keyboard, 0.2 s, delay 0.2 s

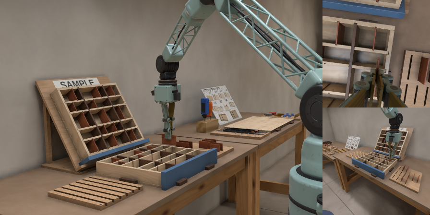R 29 352 1809, 0 100 2, 56 -2 83, 3. Camera 477, 0 12 99, 100 2 0

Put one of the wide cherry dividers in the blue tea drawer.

> a20 s42 x3
